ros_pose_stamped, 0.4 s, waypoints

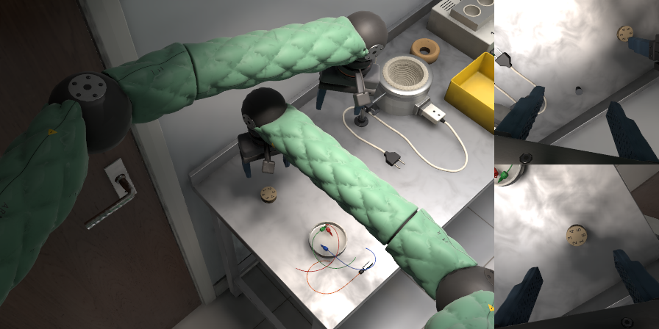R 803 -121 145, 0 0 -100, -35 94 0, 80. L 885 -271 269, 2 12 -99, 5 99 12, 70. Camera 158 -187 1190, 52 9 -85, 8 -100 -6
right_pose: {position: {x: 0.8030, y: -0.1213, z: 0.1451}, orientation: {x: -0.180, y: 0.984, z: -0.001, w: 0.001}}
right_gripper: {position: 0.0803}
left_pose: {position: {x: 0.8845, y: -0.2715, z: 0.2691}, orientation: {x: 0.025, y: 0.998, z: 0.061, w: 0.007}}
left_gripper: {position: 0.0703}

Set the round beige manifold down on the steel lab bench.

finished: true
